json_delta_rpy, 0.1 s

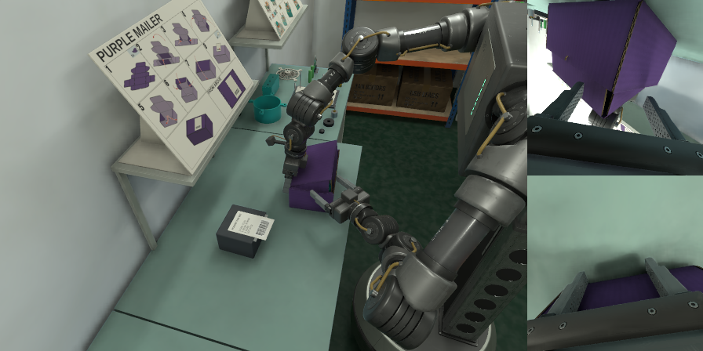R 576 52 33, 15 3 -99, 16 -99 0, 86. L 433 118 105, 81 -59 -7, 59 81 -6, 90. Base. Camera 301 857 841, 30 -67 -68, -93 -37 -5

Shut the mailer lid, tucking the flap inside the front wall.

{"right": {"position": {"x": 0.6, "y": 0.4, "z": -3.3}}, "left": {"position": {"x": -11.3, "y": 4.7, "z": 1.9}}}
